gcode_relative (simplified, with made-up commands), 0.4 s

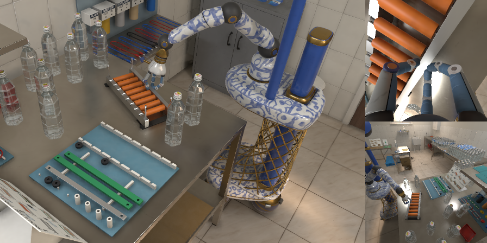R 456 445 59, 10 23 -97, -36 -90 -26, 11, tips 0 -22 146, 6 7 140, -5 8 140. Base. Camera -459 1693 1200, 37 -65 -66, -82 -56 9

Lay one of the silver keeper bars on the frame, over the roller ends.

G91 G1 X0.2 Y0.1 Z-1.2 A0.0 B0.0 C0.0 S14.5
M100 (thumb) 0.0 -21.5 9.4
M100 (index) 12.5 10.5 8.0
M100 (middle) -11.6 11.1 8.0
